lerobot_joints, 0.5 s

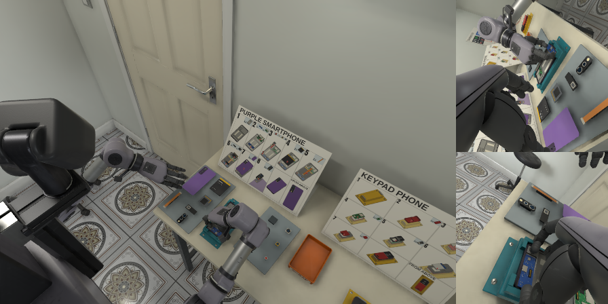R joints 23 -3 90 -147 110 111, 464 -59 27, -8 -6 -99, 10 99 -7, 30, tips 15 16 109, 24 77 110, 5 45 64, -12 43 57, -28 40 52. L joints 12 33 117 -115 78 108, 469 189 143, 57 -1 -82, -10 99 -8, 96, tips 15 12 123, 26 -105 124, 5 -106 125, -16 -106 122, -40 -102 103. Torso joints 379. Base. Camera 142 -369 1021, 50 41 -76, 64 -77 1
{"right_j1.pos": 23.3, "right_j2.pos": -3.0, "right_j3.pos": 90.2, "right_j4.pos": -147.3, "right_j5.pos": 109.9, "right_j6.pos": 110.8, "right_grip.pos": 32, "right_thumb_x.pos": 14.8, "right_thumb_y.pos": 15.7, "right_thumb_z.pos": 108.6, "right_index_x.pos": 23.7, "right_index_y.pos": 77.4, "right_index_z.pos": 109.9, "right_middle_x.pos": 5.0, "right_middle_y.pos": 44.6, "right_middle_z.pos": 63.9, "right_ring_x.pos": -11.7, "right_ring_y.pos": 42.7, "right_ring_z.pos": 57.0, "right_little_x.pos": -27.6, "right_little_y.pos": 39.5, "right_little_z.pos": 52.0, "left_j1.pos": 12.2, "left_j2.pos": 32.7, "left_j3.pos": 117.4, "left_j4.pos": -114.5, "left_j5.pos": 77.8, "left_j6.pos": 108.0, "left_grip.pos": 100, "left_thumb_x.pos": 15.1, "left_thumb_y.pos": 12.0, "left_thumb_z.pos": 123.1, "left_index_x.pos": 25.9, "left_index_y.pos": -105.5, "left_index_z.pos": 124.4, "left_middle_x.pos": 5.0, "left_middle_y.pos": -106.2, "left_middle_z.pos": 125.3, "left_ring_x.pos": -16.1, "left_ring_y.pos": -106.4, "left_ring_z.pos": 121.7, "left_little_x.pos": -39.7, "left_little_y.pos": -102.1, "left_little_z.pos": 103.2, "t1.pos": 379.1, "forward.pos": 0.0, "left.pos": 0.0, "turn_left.pos": 0.0}

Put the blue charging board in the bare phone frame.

{"right_j1.pos": 24.0, "right_j2.pos": -3.2, "right_j3.pos": 90.8, "right_j4.pos": -147.2, "right_j5.pos": 111.0, "right_j6.pos": 111.6, "right_grip.pos": 33, "right_thumb_x.pos": 15.7, "right_thumb_y.pos": 14.5, "right_thumb_z.pos": 108.6, "right_index_x.pos": 23.5, "right_index_y.pos": 77.3, "right_index_z.pos": 109.9, "right_middle_x.pos": 5.0, "right_middle_y.pos": 43.6, "right_middle_z.pos": 68.9, "right_ring_x.pos": -11.7, "right_ring_y.pos": 40.7, "right_ring_z.pos": 61.0, "right_little_x.pos": -27.6, "right_little_y.pos": 38.5, "right_little_z.pos": 56.0, "left_j1.pos": 12.2, "left_j2.pos": 32.7, "left_j3.pos": 117.4, "left_j4.pos": -114.5, "left_j5.pos": 77.8, "left_j6.pos": 108.0, "left_grip.pos": 100, "left_thumb_x.pos": 15.0, "left_thumb_y.pos": 11.9, "left_thumb_z.pos": 123.1, "left_index_x.pos": 25.9, "left_index_y.pos": -105.4, "left_index_z.pos": 124.4, "left_middle_x.pos": 5.0, "left_middle_y.pos": -106.2, "left_middle_z.pos": 125.3, "left_ring_x.pos": -16.1, "left_ring_y.pos": -106.4, "left_ring_z.pos": 121.7, "left_little_x.pos": -39.7, "left_little_y.pos": -102.0, "left_little_z.pos": 103.2, "t1.pos": 379.1, "forward.pos": 0.0, "left.pos": -0.1, "turn_left.pos": 0.0}
